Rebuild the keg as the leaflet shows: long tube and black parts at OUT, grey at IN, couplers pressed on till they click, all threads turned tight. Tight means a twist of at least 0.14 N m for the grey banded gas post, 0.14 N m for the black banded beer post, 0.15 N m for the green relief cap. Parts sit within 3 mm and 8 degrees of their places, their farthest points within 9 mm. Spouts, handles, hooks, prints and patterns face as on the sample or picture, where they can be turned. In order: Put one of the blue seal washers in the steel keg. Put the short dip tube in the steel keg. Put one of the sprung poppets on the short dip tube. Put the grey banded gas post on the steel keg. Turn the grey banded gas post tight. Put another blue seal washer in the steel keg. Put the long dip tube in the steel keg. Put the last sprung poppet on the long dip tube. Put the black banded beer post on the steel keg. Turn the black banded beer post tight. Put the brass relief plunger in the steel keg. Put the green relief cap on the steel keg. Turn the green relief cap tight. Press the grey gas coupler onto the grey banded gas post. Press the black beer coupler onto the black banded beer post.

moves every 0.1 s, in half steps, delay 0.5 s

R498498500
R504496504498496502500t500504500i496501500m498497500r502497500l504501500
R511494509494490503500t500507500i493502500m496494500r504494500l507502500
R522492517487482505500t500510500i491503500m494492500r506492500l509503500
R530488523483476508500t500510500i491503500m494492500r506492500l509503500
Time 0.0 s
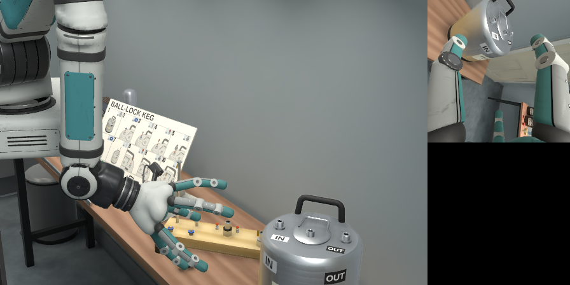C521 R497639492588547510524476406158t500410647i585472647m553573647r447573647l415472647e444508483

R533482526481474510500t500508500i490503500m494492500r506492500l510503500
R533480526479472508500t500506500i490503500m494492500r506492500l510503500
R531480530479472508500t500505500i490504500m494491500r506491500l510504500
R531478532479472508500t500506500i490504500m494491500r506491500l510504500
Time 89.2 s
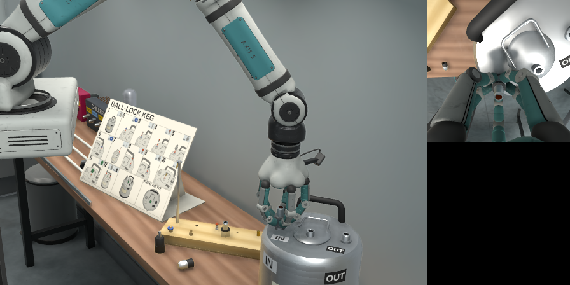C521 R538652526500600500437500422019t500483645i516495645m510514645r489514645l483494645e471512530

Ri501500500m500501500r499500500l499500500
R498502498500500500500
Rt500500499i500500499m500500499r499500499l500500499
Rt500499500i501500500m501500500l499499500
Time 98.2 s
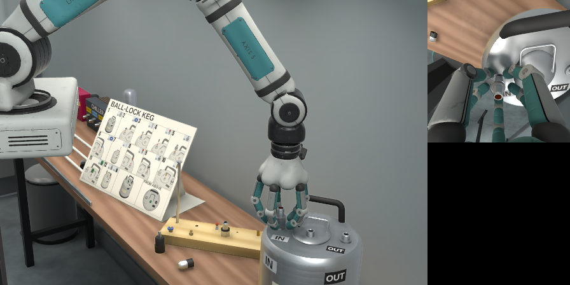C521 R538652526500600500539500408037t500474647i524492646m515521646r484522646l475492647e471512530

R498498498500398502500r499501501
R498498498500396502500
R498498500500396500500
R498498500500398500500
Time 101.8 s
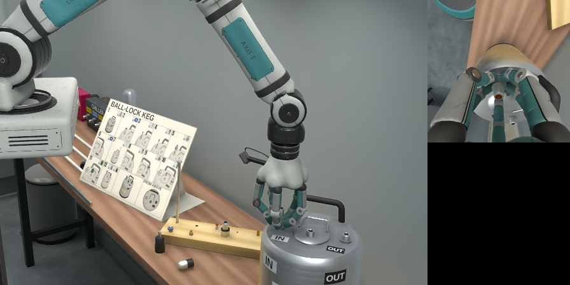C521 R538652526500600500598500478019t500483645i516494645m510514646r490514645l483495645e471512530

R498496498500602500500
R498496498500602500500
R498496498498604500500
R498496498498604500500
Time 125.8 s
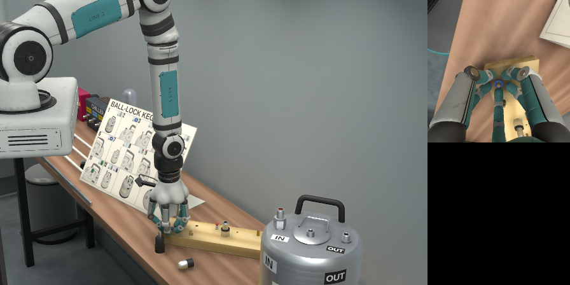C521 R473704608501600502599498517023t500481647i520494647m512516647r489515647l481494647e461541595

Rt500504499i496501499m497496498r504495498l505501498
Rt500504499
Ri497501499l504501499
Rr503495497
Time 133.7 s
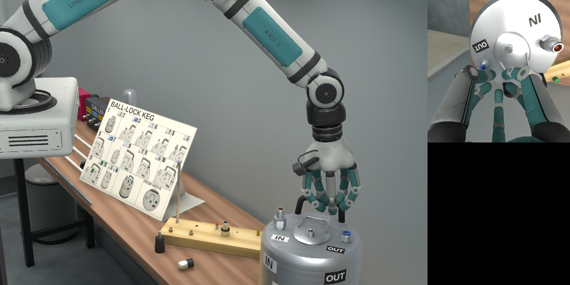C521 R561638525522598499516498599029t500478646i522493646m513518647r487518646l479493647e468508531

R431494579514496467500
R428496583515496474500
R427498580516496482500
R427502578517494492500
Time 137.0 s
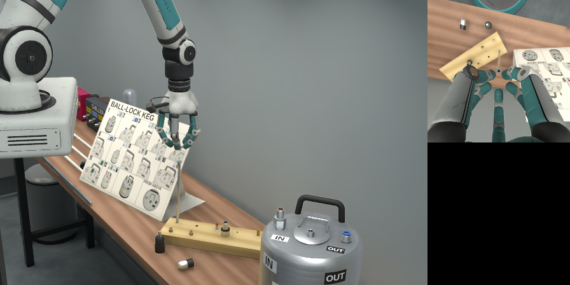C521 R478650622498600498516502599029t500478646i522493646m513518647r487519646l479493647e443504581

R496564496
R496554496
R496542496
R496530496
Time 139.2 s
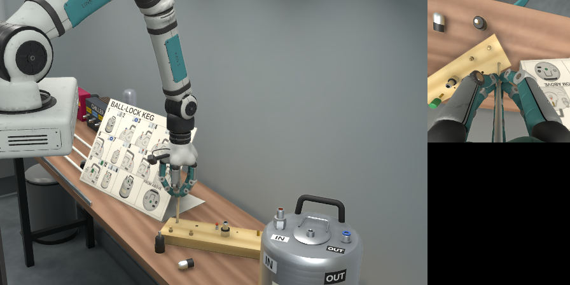C521 R477683621497600498517503599009t500488647i514495647m507509647r492511647l488496647e453526593

Rt500506497i493503494m495494496r505493492l509503494
Rt500510495i488504489m493490493r508489489l515505492
R498502498i488504489m493490493r510487489l516505491
Rt500507497i490504493m494492495r508489493l513504493
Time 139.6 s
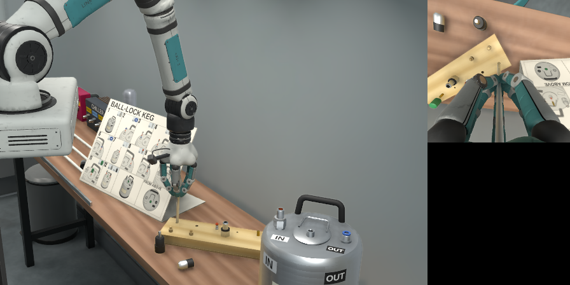C521 R477683621497600498517503599006t500489647i511496648m507509647r494508650l491497651e453526593

Ri491503494r506491494
Rt500507496i490504494r507490493l514504492
Rt500508495i489504493m493491493r508489492l515504491
Rm492490492r509488491l515505491
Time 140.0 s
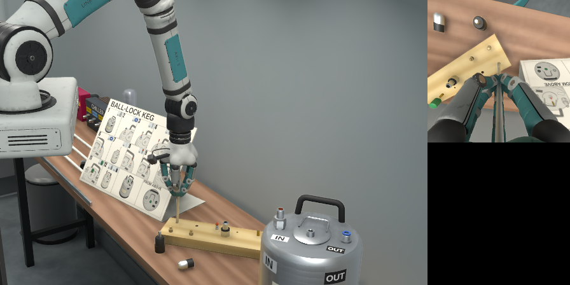C521 R477683621497600498517503599003t500491646i510497648m506508646r495508648l492498649e453526593

R498496498m492490493r508489492
R498480498r508490493
R500462498t500508496i491503495m493491494r506491494l514503492
R500452500t500506497i492503496m494492495r506492495l512504493
R502448496500498500500t500507497m493492494r507491494l513504493
R507436489500494500500t500508496i491503494m492491493r507490493l514504492
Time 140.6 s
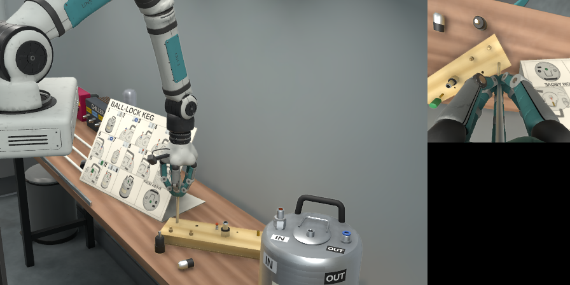C521 R477682621497600497517503599003t500491646i510497648m506508647r495508648l492498649e453526593

R517426474502492500500i490504493m491490492r508489492l516504490
R532434449502490500500t500509495m491489492l516504490
R544446428500488500500i490504494r507490493
R549452421500488500500
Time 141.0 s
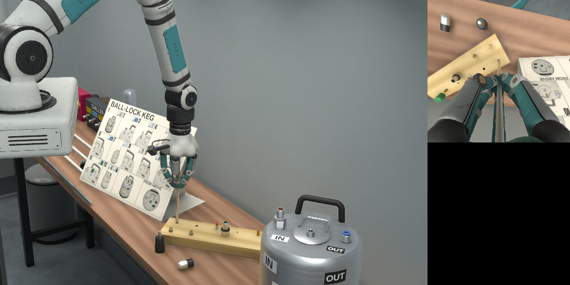C521 R478673621497600498516503599004t500491647i510497648m506508647r495508649l492499649e451518590

R549452419500488500500l517504490
R547452419500488500500
R547452419500488498500
R547452419500488498500
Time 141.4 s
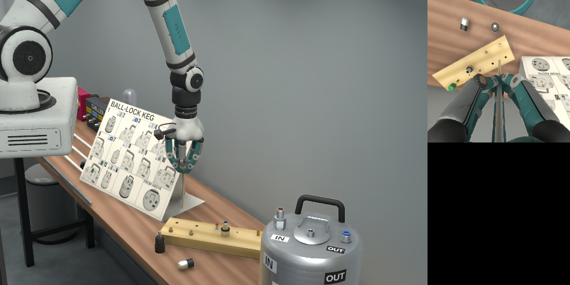C521 R485659611497600498509502600003t500491647i510497647m506508647r495508648l492499649e450507579

R549452419500488500500
R549454419498488500500
R549454421498488498500
R549452421500488498500t500509494m490489491
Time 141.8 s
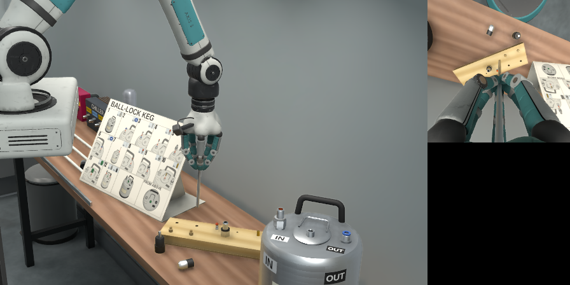C521 R497648591498600499498501600003t500491647i510497648m506508647r495508648l492498649e451500565

R549454421500488500500
R553456421500488500500
R559458422500488498500
R561460424500488498500
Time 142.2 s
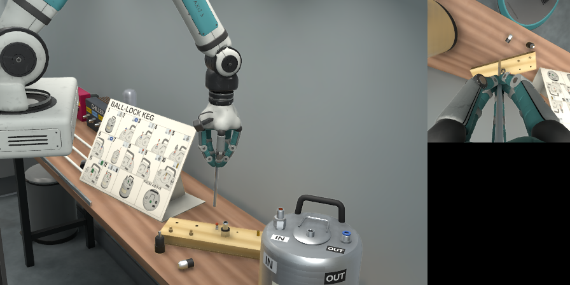C521 R507639576498600499490501599003t500491647i510497647m506508647r495508648l492499649e451495554

R563462426500488500500t501510495m490488491r506490494l518504490
R566464429498488500500r507490493l517505489
R570468431498488498500
R574470434500488498500
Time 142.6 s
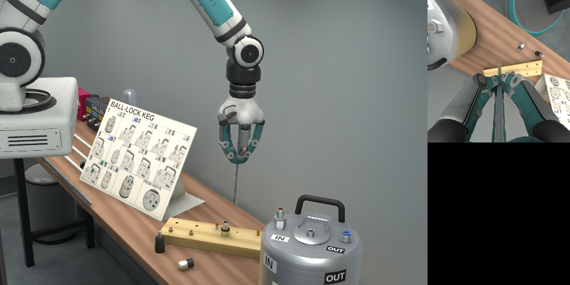C521 R520629558499600500480500598003t500491646i510497647m506508647r495508648l492499649e451494544

R576472434500488498500
R578472436500488498500
R577472438500490498500
R577474438500490498500
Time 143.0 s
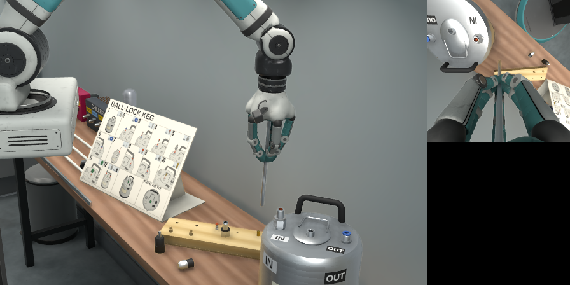C521 R535622543499600499471500596003t500491647i510497647m506508647r495508648l492499649e455496538

R575476440500488498500
R566478447500490498500
R553480456500492498500
R536486470500494500500
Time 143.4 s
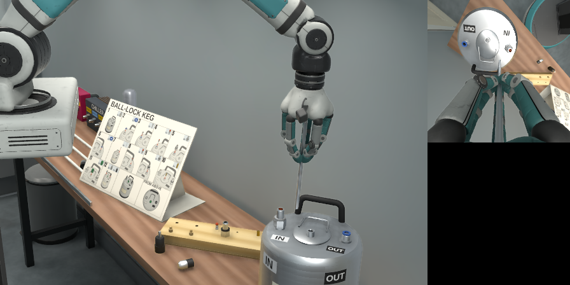C521 R553616529499600500463500593003t500492647i510497648m506508647r495508648l492499649e464504532

R520490482498496500500
R507494493
R500498500500500498500
R498498500t501510494l518503489
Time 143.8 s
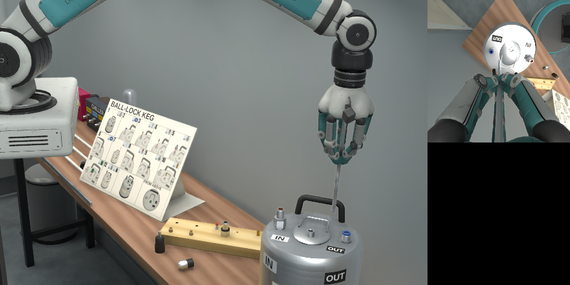C521 R568611517500600501455499590003t500492647i510497648m506508647r495508648l492499649e472514527

hold
R498502500
R498516496
R501530494
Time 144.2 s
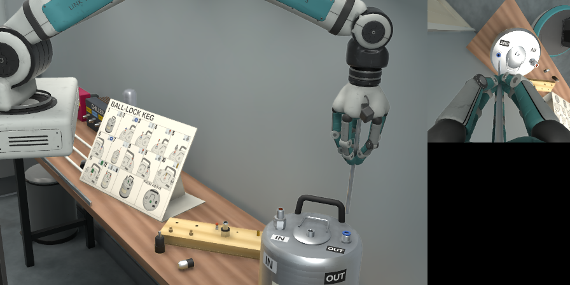C521 R571610515500600500454500589003t500492647i510497648m506508647r495508648l492499649e474517526

R501534492
R501532494t501508495i491503495m491489492r505491494l515503491
R498524496t501507496i492502496m492491494l513502493
R498516498r505491495
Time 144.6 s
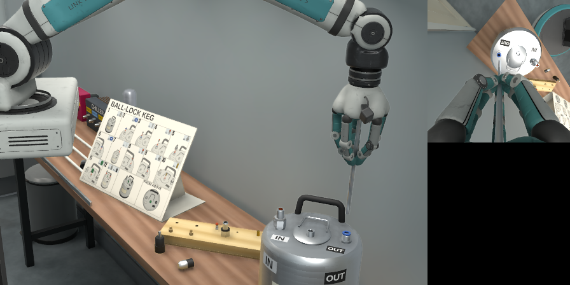C521 R571613514500600500454500589003t500492647i510497648m506508647r495508648l492499649e475518526

R496512500l513503493
R498510500i492503495
R498508500
R498508500
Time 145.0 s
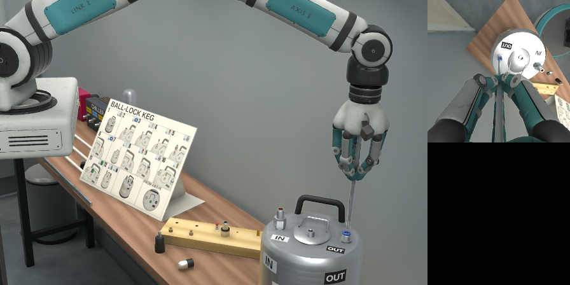C521 R572619513500600500454500589003t500491647i510497648m506508647r495508648l492498649e477521525

Rm493491493l512502494
Rt500508495m492490492r506490493l513503492
Rt500507496m493491493r505491494l512502493
hold
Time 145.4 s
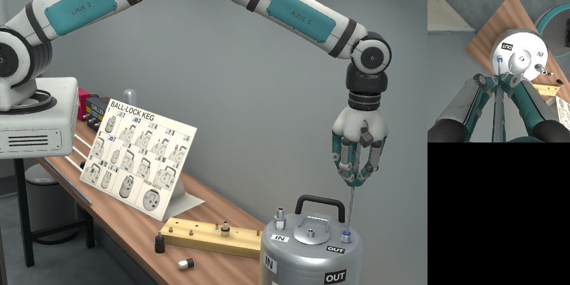C521 R572622513500600500454500589003t500491647i510497648m506508647r495508649l491499649e477522525

R498502500r505492495
R496512500i493503496r505491495
R496524500
R496532500t500509495i492503495m492490492r506490493l514503492
R496538500t500510495i491504495m491489492l515503492
R496546498t500510494l516504491
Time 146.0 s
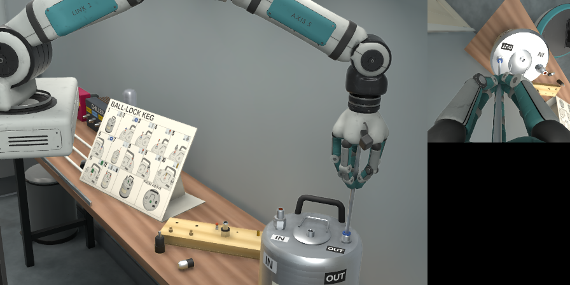C521 R572622513500600500454500589003t500491647i510497647m506508647r495508648l491499649e478523525

R496552498m491489491r506490494
R496556500m490488491
R496554500
R496548500
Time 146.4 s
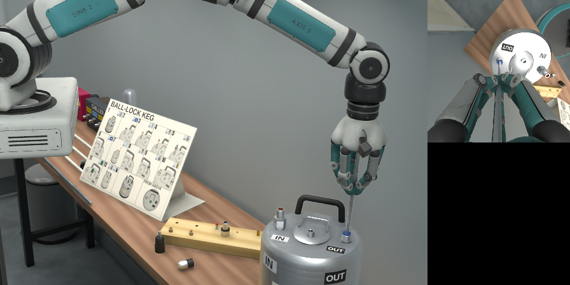C521 R572628513500600500454500589003t500491647i510497647m506508646r495508648l491499649e479525525

R496538500
R496528500
R496520500
R498512500i490503494r507489493l516506490
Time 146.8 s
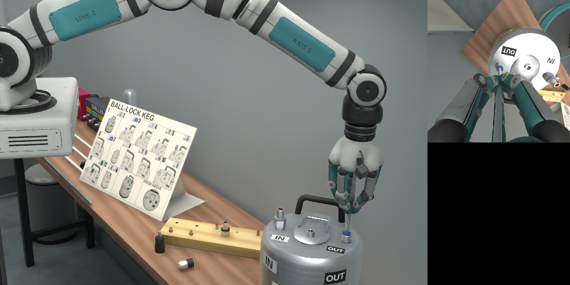C521 R572640513500600500454500589003t500491646i510497648m506508646r495508648l492498649e482531524

hold
Rt500508495i491503495m492490492r505491494l514505491
Rt500509495m491489492r506490494l515506491
Rt500506497i494502497m494493495r504494496l510504494
